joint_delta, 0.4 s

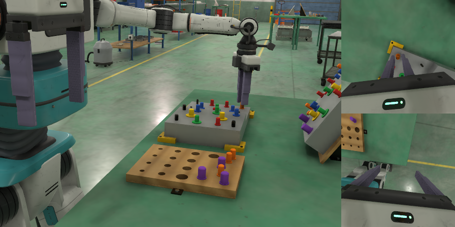R joints 119 78 -89 132 115 -107 58, 289 -309 245, 0 0 -100, 0 -100 0, 128. L joints 75 62 -74 58 -98 89 -154, 507 548 62, 0 0 -100, 50 -87 0, 24. Torso joints 393. Base. Camera 618 -824 413, -25 92 -29, 96 27 3

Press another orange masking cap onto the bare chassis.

L560507518604499589574500 B500500500
